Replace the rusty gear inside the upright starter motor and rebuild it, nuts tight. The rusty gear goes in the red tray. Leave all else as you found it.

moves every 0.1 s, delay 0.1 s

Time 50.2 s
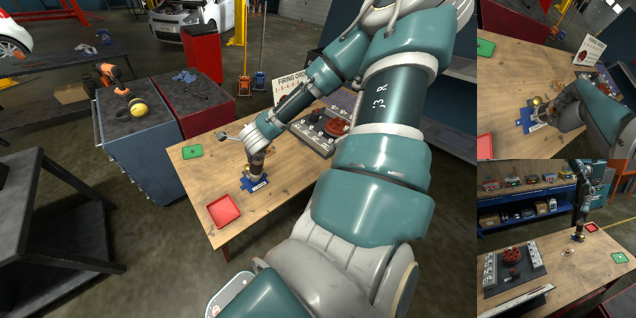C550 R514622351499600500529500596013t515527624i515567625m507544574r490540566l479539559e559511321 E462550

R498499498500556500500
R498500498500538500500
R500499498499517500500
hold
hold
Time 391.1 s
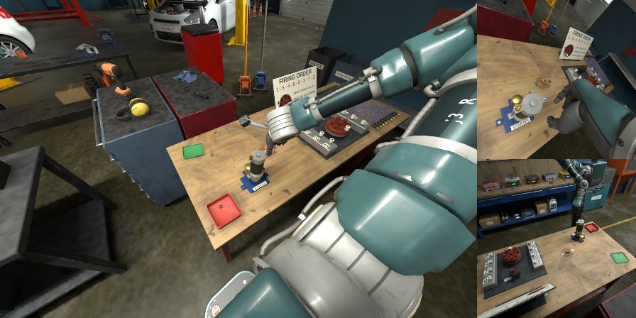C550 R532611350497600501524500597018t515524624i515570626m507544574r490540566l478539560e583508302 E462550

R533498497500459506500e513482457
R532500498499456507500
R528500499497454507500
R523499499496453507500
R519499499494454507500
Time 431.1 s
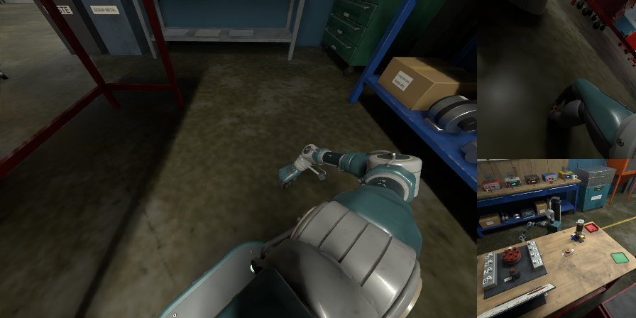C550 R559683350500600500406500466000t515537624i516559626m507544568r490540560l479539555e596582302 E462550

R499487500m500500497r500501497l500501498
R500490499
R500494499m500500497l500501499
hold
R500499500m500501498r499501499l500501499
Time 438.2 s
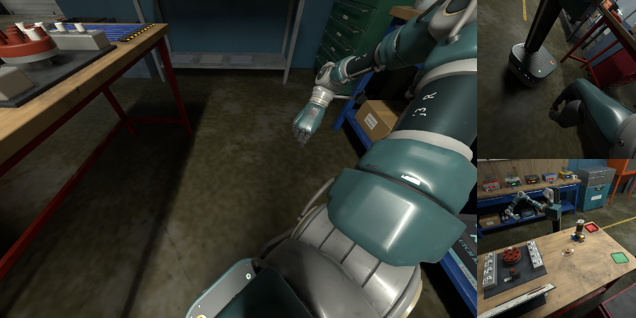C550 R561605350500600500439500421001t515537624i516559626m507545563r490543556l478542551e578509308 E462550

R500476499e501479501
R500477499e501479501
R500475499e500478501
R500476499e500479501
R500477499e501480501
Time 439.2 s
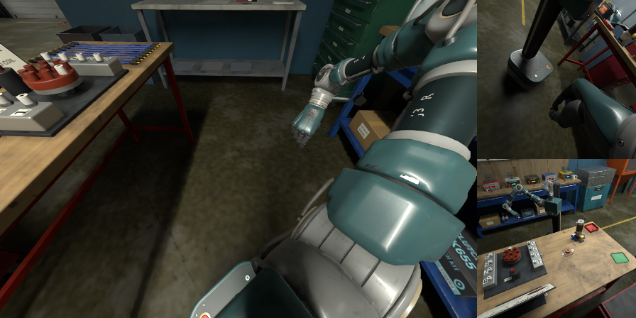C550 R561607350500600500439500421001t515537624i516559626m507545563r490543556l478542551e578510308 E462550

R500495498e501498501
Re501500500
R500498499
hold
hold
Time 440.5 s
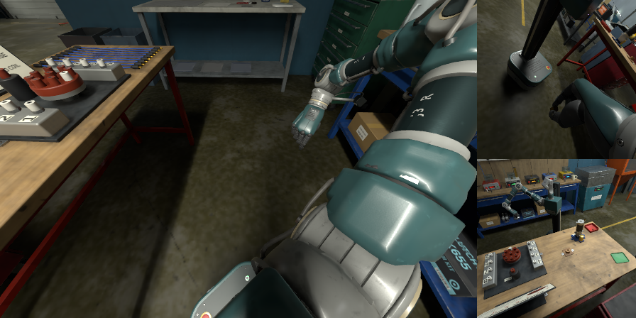C550 R561607350500600500439500421001t515537624i516559626m507545563r490543556l478542551e578509308 E462550

R500477499e501480501
R500474499e500478501
R500471498e500477499
R500472499e500478499
R500476499e501480501
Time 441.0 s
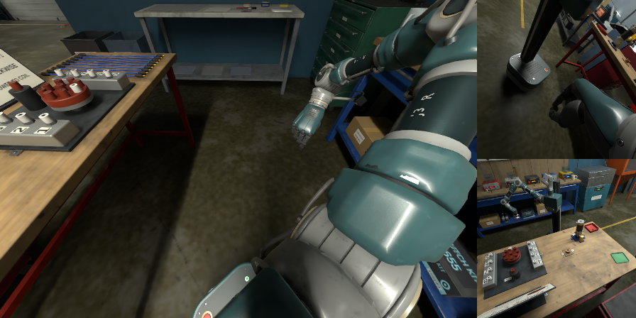C550 R561606350500600500439500421001t515537624i516559626m507545563r490543556l478542551e578508308 E462550

R500477499e501480502
R500475499e501479501
R499476498e501479501
R499475498e501479501
R500477498e501480502
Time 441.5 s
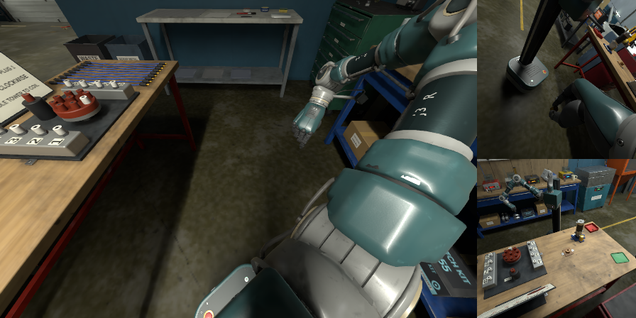C550 R561605350500600500439500421001t515537624i516559626m507545563r490543556l478542551e578508307 E462550

R500476499e501479501
R500476499e500479502
R500476499e500479502
R500476499e501479501
R500477498e501480501
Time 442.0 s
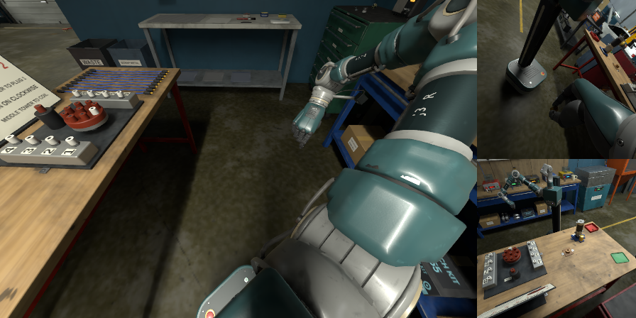C550 R561605350500600500439500421001t515537624i516559626m507545563r490543556l478542551e578508307 E462550

R500477498e501481501
R499478498e501481501
R499477499e501481502
R500478499e501481502
R500478499e501481502
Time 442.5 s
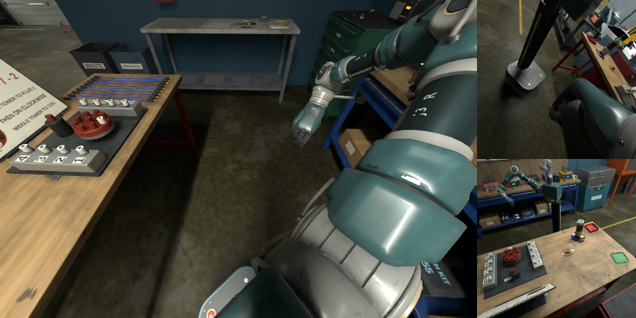C550 R561605350500600500439500421001t515537624i516559626m507545563r490543556l478542551e578508307 E462550

R500477498e501480501
R500476498e501480501
R500477498e501480501
R500476499e501480502
R499475499e500479502
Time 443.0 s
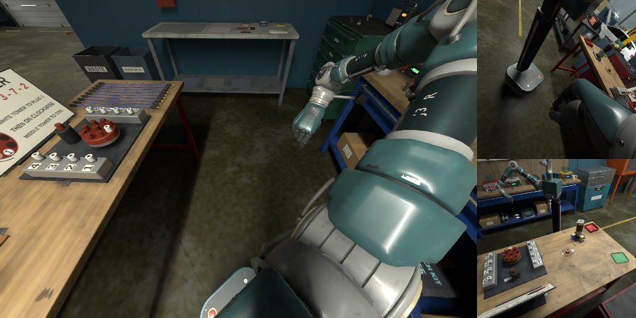C550 R561605350500600500439500421001t515537624i516559626m507545563r490543556l478542551e578508307 E462550

R499476499e501480502
R499477498e501480501
R500477498e501480501
R500476498e500480501
R500478498e501481502
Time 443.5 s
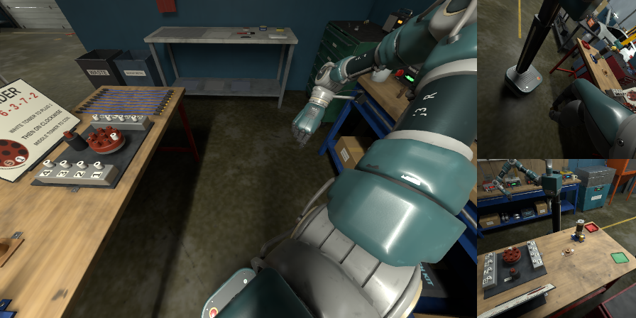C550 R561605350500600500439500421001t515537624i516559626m507545563r490543556l478542551e578508307 E462550

R500478498e501481502
R500478498e501481502
R500477499e501481501
R500478499e501481502
R500476499e501480502
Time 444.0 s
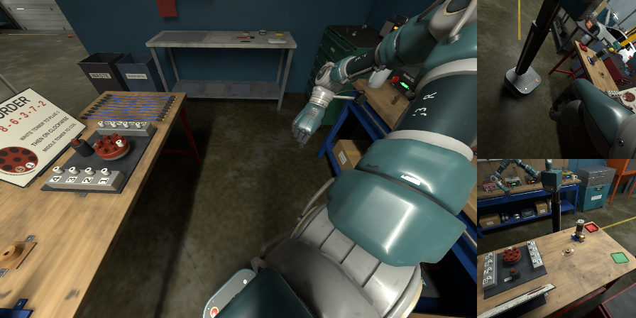C550 R561605350500600500439500421001t515537624i516559626m507545563r490543556l478542551e578508307 E462550

R499476498e501479501
R499476498e501480501
R500479498e501481502
R500481498e501482503
R500484498e501484504
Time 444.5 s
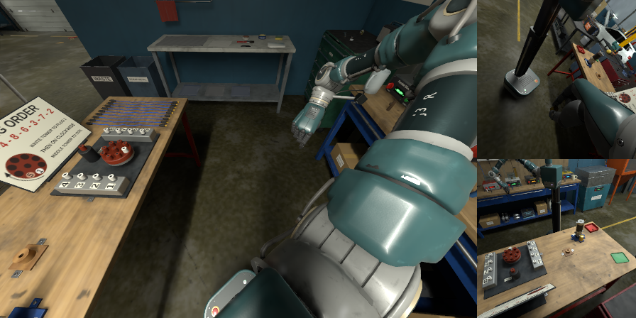C550 R561606350500600500439500421001t515537624i516559626m507545563r490543556l478542551e578508307 E462550

R499487498e501489503
R500491498e501494502
R500495498e501499501
Re501501501
hold
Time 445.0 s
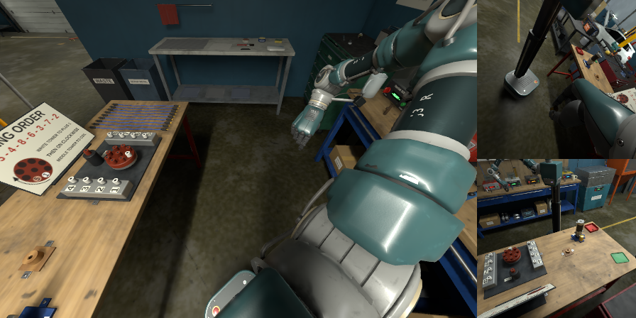C550 R561607350500600500439500421001t515537624i516559626m507545563r490543556l478542551e578509308 E462550

hold
B500502503
B501507509
B503515519
B504524530
B505532541
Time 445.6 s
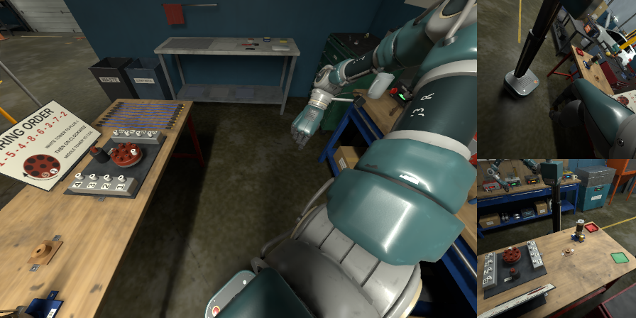C550 R560607350500600500439500421001t515537624i516559626m507545563r490543556l478542551e578509307 E462550

B505540551
B506546559
B506552566
R500499498 B506557573
B506561578
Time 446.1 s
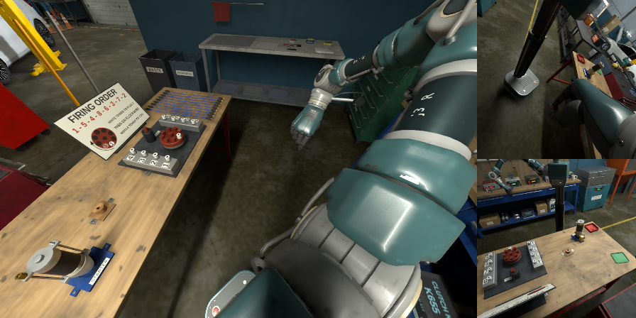C550 R560607350500600500439500421001t515537624i516559626m507545563r490543556l478542551e582508307 E462550

B507565583
B507567586
B507568588
B506568587
B506567586
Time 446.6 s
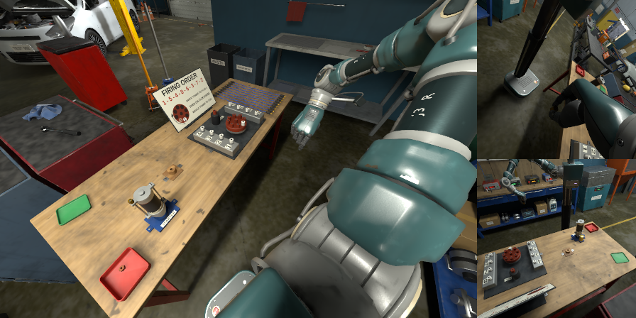C550 R561607349500600500439500421001t515537624i516559626m507545563r490543556l478542551e584508306 E462550

B506566584
B506563581
B506559575
B506553568
B506547561
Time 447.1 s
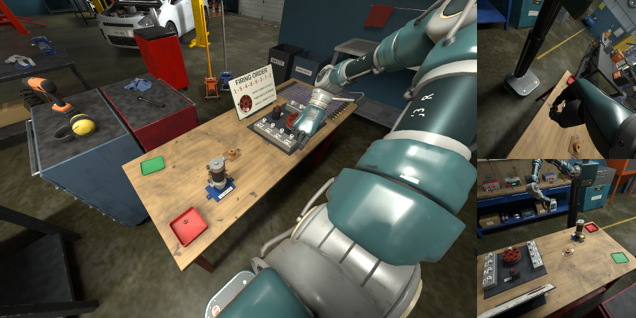C550 R561607350500600500439500421001t515537624i516559626m507545563r490543556l478542551e584509307 E462550

B506541553
B505534544
B504526534
B503518524
B502510513
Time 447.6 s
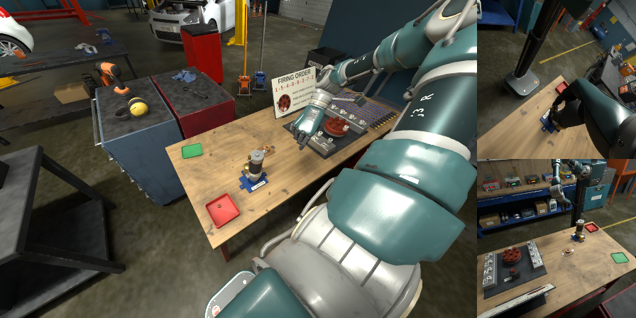C550 R562607350500600500439500421001t515537624i516559626m507545563r490543556l478542551e581509308 E462550

hold
hold
hold
hold
hold
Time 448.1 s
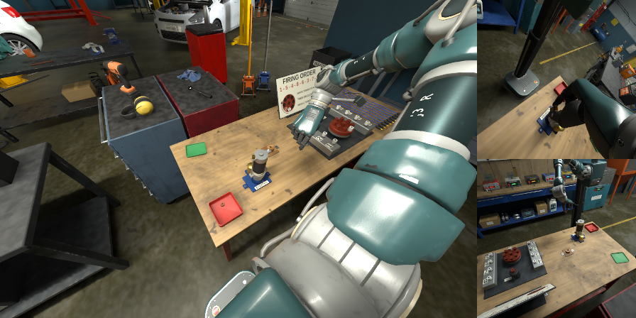C550 R561607350500600500439500421001t515537624i516559626m507545563r490543556l478542551e578509308 E462550

hold
hold
hold
hold
R491499502500489500500
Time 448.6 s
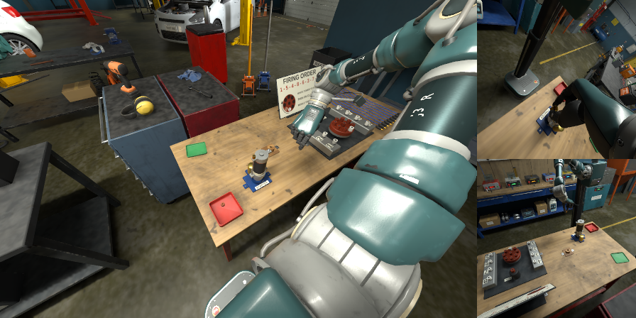C550 R561607350500600500439500421001t515537624i516559626m507545563r490543556l478542551e578509308 E462550

R481500507500478500500
R470501513500466500500
R464503516500459500500
R461504517500454500500e456509531
R461506516500453500500
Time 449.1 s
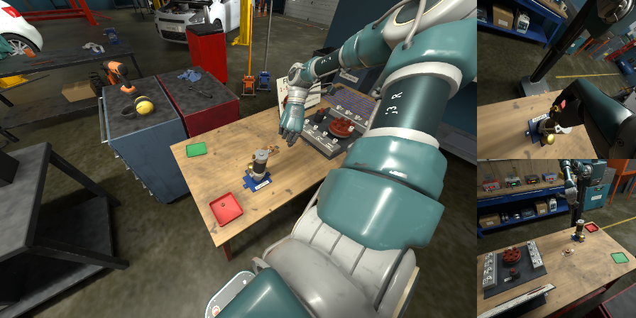C550 R549608356500600500484500401001t515537624i516559626m507545563r490543556l478542551e570512316 E462550

R463509514500455500500
R469513511500459500500e463511519
R480517507500470500500e480515514
R491518502500481500500e492515510
R498512500
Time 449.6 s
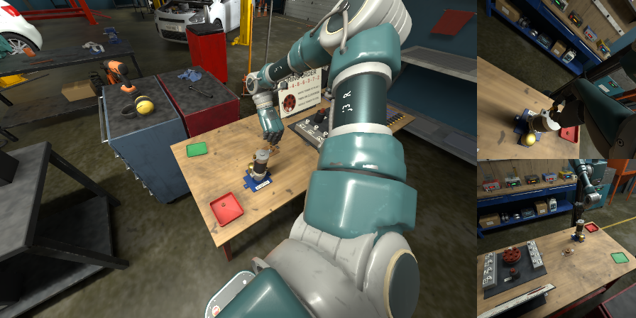C550 R536614363500600500548500412001t515537624i516559626m507545563r490543556l478542551e551516327 E462550

R500504498501497501500
hold
hold
hold
hold
hold
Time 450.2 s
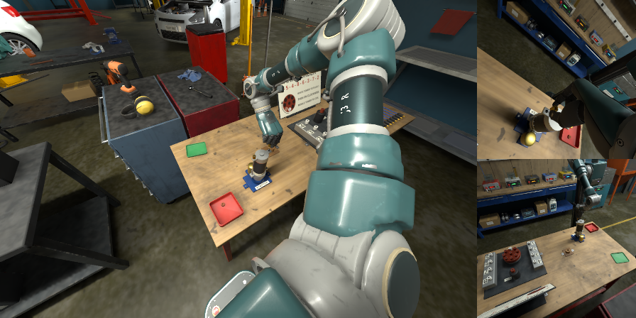C550 R535616363499600500553501415001t515537624i516559626m507545563r490543556l478542551e551518328 E462550

hold
R501498498
hold
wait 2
R499503497498500499500
R498505497497500499500
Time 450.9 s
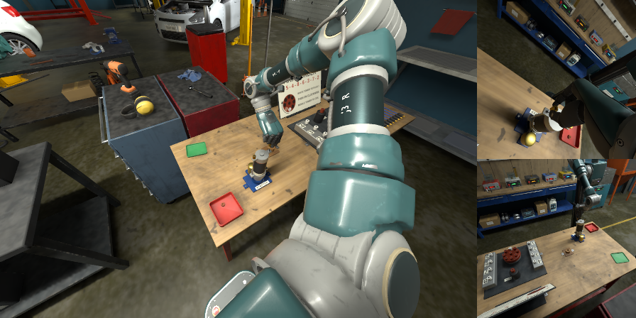C550 R536616363499600500553501415001t515537624i516559626m507545563r490543556l478542551e551518327 E462550

R499506498
R499504499
R500504498
R500503498
R500503498
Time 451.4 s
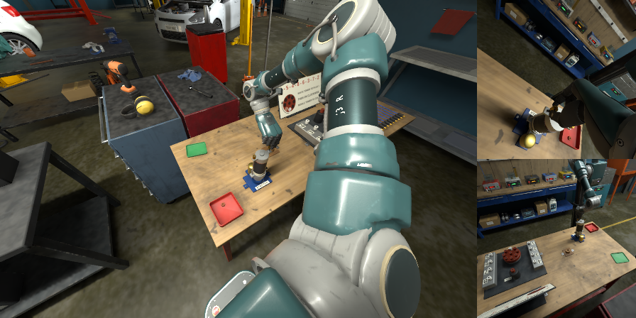C550 R535618363500600497552498415001t515537624i516559626m507545563r490543556l478542551e549520329 E462550

R500503498
R500503498
R500503498
R499503498
R499503498
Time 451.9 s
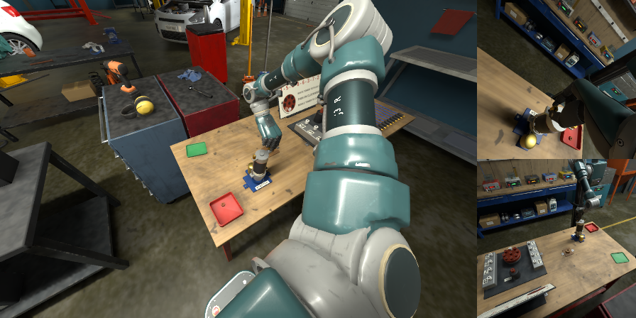C550 R535620363500600497552498415001t515537624i516559626m507545563r490543556l478542551e549521329 E462550

R500502498
R500501498
hold
hold
hold
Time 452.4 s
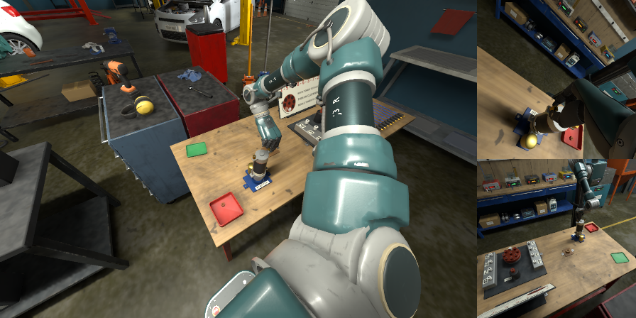C550 R535621363500600498552498415001t516537624i516559626m507545563r490543556l478542551e549522330 E462550

R500500498t501517494i503485495
R500501497i503484494
R500503497501500500500t501518493
R500503496
R500503496502500500500
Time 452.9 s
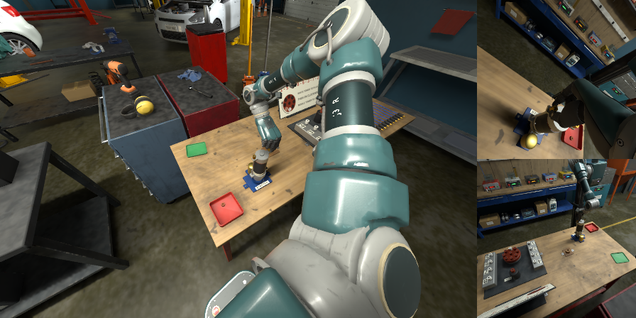C550 R535622363500600498552498415000t515537624i517559626m507545563r490543556l478542551e549522330 E462550

R500502495502503500500
R500502496501521500500
R500502497500541500500
R500502497499553500500
R499501497500556500500
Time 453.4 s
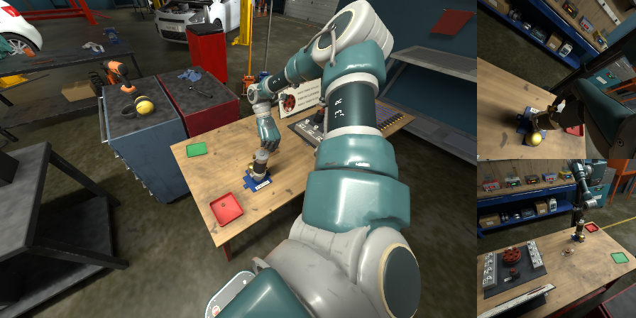C550 R535623362500600500529500404001t516536624i517558625m507545563r490543556l478542551e552523330 E462550

R499501497500557500500
R499501497500557500500
R499501498500556500500
R499501498500556500500t503519494i501486496
R499501498500557501500e536492475
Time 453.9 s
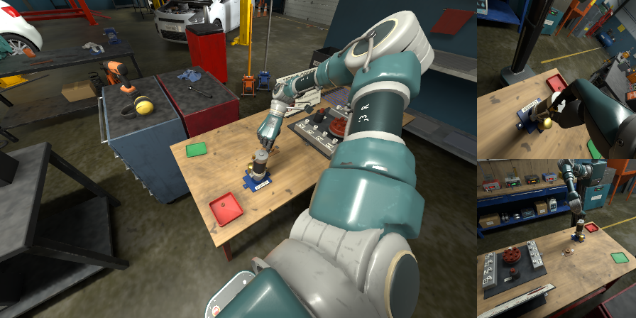C550 R535623362501600500438500421001t514536624i517558625m507545563r490543556l478542551e568525324 E462550

R499501498501557501500
R499501499501557500500
R499502499500557500500
R499502499500557500500
R500502499500557500500
